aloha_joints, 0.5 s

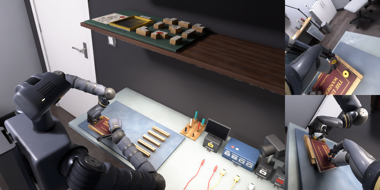R joints 51 25 -80 112 13 -34 44, 460 130 55, 29 47 -84, 43 72 55, 3, tips 15 38 124, 23 56 126, 6 56 125, -10 40 66, -22 39 59. L joints 91 43 -106 97 110 -105 -145, 420 251 53, -1 -1 -100, 94 -34 0, 11, tips 15 -32 124, 24 -58 125, 6 -58 125, -10 -43 56, -22 -42 51. Torso joints 653. Base. Camera -145 -678 1002, 60 56 -57, 69 -72 3
[1.581, 0.748, -1.849, 1.699, 1.914, -1.837, -2.539, 0.12, 0.015, -0.032, 0.124, 0.024, -0.058, 0.125, 0.006, -0.058, 0.125, -0.010, -0.043, 0.056, -0.022, -0.042, 0.051, 0.893, 0.439, -1.395, 1.950, 0.235, -0.590, 0.770, 0.03, 0.015, 0.038, 0.124, 0.023, 0.056, 0.126, 0.006, 0.056, 0.125, -0.010, 0.040, 0.066, -0.022, 0.039, 0.059, 0.653, 0.000, 0.000, 0.000]

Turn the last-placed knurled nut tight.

[1.522, 0.824, -1.787, 1.643, 2.024, -1.728, -2.256, 0.21, 0.015, -0.027, 0.124, 0.025, -0.062, 0.126, 0.006, -0.063, 0.125, -0.011, -0.043, 0.056, -0.021, -0.041, 0.052, 0.873, 0.435, -1.399, 1.929, 0.217, -0.574, 0.768, 0.13, 0.014, 0.028, 0.126, 0.024, 0.056, 0.125, 0.006, 0.056, 0.125, -0.010, 0.040, 0.066, -0.021, 0.038, 0.059, 0.660, 0.000, 0.000, 0.000]
